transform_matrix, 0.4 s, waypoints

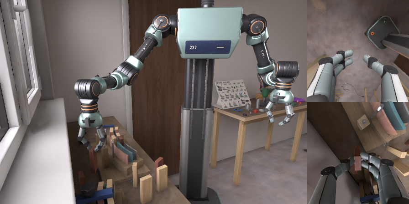R 500 -495 963, 0 0 -100, -9 100 0, 11, tips 0 -15 145, 12 14 146, -12 14 146. L 305 298 1018, 0 0 -100, -75 -66 1, 23, tips 0 21 145, 12 -19 146, -12 -19 146. Base. Camera 1169 -206 1320, -97 -7 -25, -7 100 -1
right matrix: -0.996 -0.085 -0.001 0.500 -0.085 0.996 0.003 -0.495 0.000 0.003 -1.000 0.963; gripper: 0.011; thumb: 0.000 -0.015 0.145; index: 0.012 0.014 0.146; middle: -0.012 0.014 0.146
left matrix: 0.662 -0.750 -0.004 0.305 -0.750 -0.662 -0.004 0.298 0.001 0.006 -1.000 1.018; gripper: 0.023; thumb: 0.000 0.021 0.145; index: 0.012 -0.019 0.146; middle: -0.012 -0.019 0.146
base: 0.000 0.000 0.000

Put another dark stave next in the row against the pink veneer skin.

right matrix: -0.824 0.566 0.012 0.461 0.566 0.824 0.009 -0.481 -0.004 0.014 -1.000 1.026; gripper: 0.000; thumb: 0.000 0.000 0.138; index: 0.012 0.001 0.141; middle: -0.012 0.001 0.141
left matrix: 0.662 -0.750 -0.002 0.305 -0.750 -0.662 -0.004 0.298 0.002 0.004 -1.000 1.018; gripper: 0.024; thumb: 0.000 0.022 0.145
